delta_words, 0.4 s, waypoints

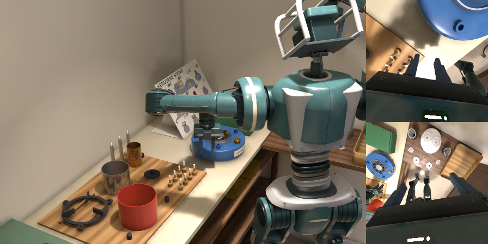R 593 584 1891, 0 100 0, 99 0 12, 110. L 72 1003 1666, -1 100 0, 100 1 -3, 38. Base. Camera 1101, -1 46 89, 100 3 0

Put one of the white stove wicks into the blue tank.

R down 1 L left 26 down 5 near 23 ccw 36 B500500500
